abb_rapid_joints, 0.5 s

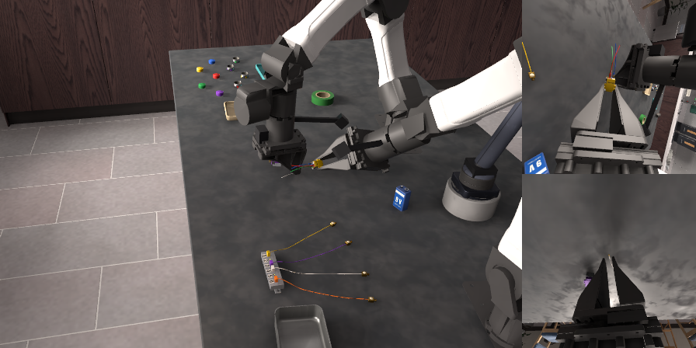R joints 30 24 101 55 91 15, 334 -130 12, 2 -1 -100, -26 97 -1, 12. L joints 70 1 133 1 115 -96, 300 -28 91, 62 -44 -65, 17 -74 66, 16. Camera 459 740 599, -5 -82 -57, -100 5 1
T_ROB_R: MoveAbsJ [30.3,23.7,100.9,54.7,91.0,15.1], vmax, fine, tool0;
T_ROB_R: g_MoveTo 12.0;
T_ROB_L: MoveAbsJ [69.9,1.4,133.4,1.3,115.3,-96.0], vmax, fine, tool0;
T_ROB_L: g_MoveTo 15.9;

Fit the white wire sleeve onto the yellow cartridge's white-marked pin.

T_ROB_R: MoveAbsJ [30.2,23.7,100.8,54.6,90.7,15.2], vmax, fine, tool0;
T_ROB_R: g_MoveTo 0.0;
T_ROB_L: g_MoveTo 12.9;
